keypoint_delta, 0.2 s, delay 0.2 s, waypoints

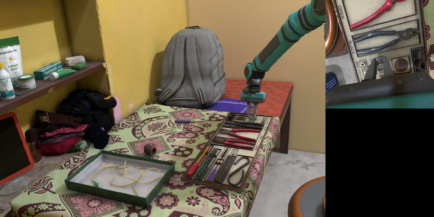R 392 682 1554, -11 97 -22, -90 0 44, 18. Base. Camera 725, -3 36 93, 100 8 0

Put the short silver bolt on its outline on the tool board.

R500514500497501502505501498 B500500500
